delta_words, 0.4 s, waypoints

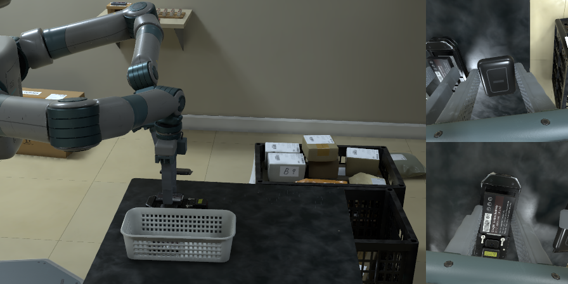R -107 796 1489, 0 100 0, 11 0 99, 47. L -117 774 1615, 28 92 -28, 11 26 96, 57. Camera 840, 0 40 92, 100 -1 0

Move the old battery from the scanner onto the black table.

R right 79 up 16 near 35 tipaway 0 close 10 L close 10
